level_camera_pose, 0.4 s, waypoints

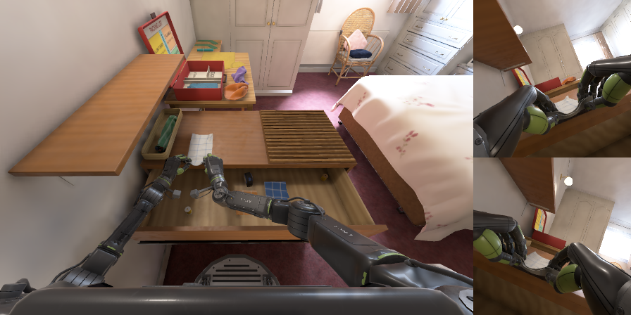R -146 598 467, -41 63 67, -1 -73 68, 0, tips 16 42 123, 21 56 125, 4 56 125, -12 52 121, -28 54 109. L -229 596 465, 41 62 68, 0 74 -68, 0, tips 16 -43 123, 21 -57 126, 4 -53 125, -13 -49 122, -28 -52 109. Base. Head 0 50. Camera 1308, 0 77 64, 100 0 0
R463649367459563567499427568000t500500500i500500500m500500500r500500500l500500500 L443649366541562568500574432000t500500500i500500500m500500500r500500500l500500500 B500500500 E500500

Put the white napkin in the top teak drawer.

R464645367459561568499425566000t501515494i499489496m500495498r500501500l501499500 L443644366541560569501575434000t501482492i499513495m501504498l500499500 E499500
